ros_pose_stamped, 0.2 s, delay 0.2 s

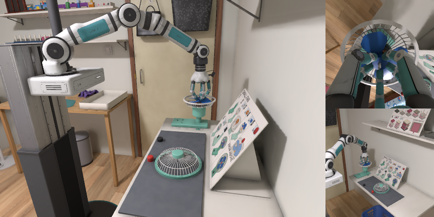R 698 282 1077, 0 0 -100, -25 -97 0, 28, tips 0 -21 146, 21 -7 146, 14 18 146, -13 19 146, -22 -7 146. Base. Camera 683 -851 1405, -17 93 -33, 99 16 -3
pose: {position: {x: 0.6978, y: 0.2816, z: 1.0773}, orientation: {x: -0.992, y: 0.126, z: -0.001, w: 0.001}}
gripper: {position: 0.0285}
thumb: {thumb_x: 0.0000, thumb_y: -0.0213, thumb_z: 0.1457}
index: {index_x: 0.0213, index_y: -0.0075, index_z: 0.1465}
middle: {middle_x: 0.0135, middle_y: 0.0176, middle_z: 0.1464}
ring: {ring_x: -0.0133, ring_y: 0.0189, ring_z: 0.1456}
little: {little_x: -0.0222, little_y: -0.0074, little_z: 0.1457}
base: {forward: 0.0000, left: 0.0000, turn_left: 0.000}

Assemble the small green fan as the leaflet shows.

pose: {position: {x: 0.6976, y: 0.2809, z: 1.0771}, orientation: {x: -0.993, y: 0.121, z: 0.000, w: 0.000}}
gripper: {position: 0.0294}
thumb: {thumb_x: 0.0000, thumb_y: -0.0226, thumb_z: 0.1458}
index: {index_x: 0.0226, index_y: -0.0075, index_z: 0.1466}
middle: {middle_x: 0.0146, middle_y: 0.0178, middle_z: 0.1464}
ring: {ring_x: -0.0134, ring_y: 0.0200, ring_z: 0.1456}
little: {little_x: -0.0234, little_y: -0.0077, little_z: 0.1458}
